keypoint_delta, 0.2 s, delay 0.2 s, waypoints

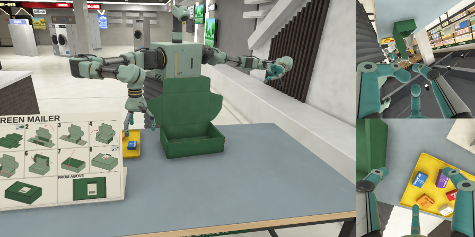R -176 435 920, 0 100 0, -100 0 -3, 123, tips 0 -69 147, 60 35 147, -61 35 147. L 524 280 1284, -68 23 -70, 74 16 -66, 9, tips 0 0 147, 16 -10 108, -17 -9 108. Base. Camera 553, 1 39 92, 100 -2 0

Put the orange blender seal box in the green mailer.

R397530594478500475522500523t500510499i490494499m509495499 L498498501505503497498502502i500500500m500500501 B500500500
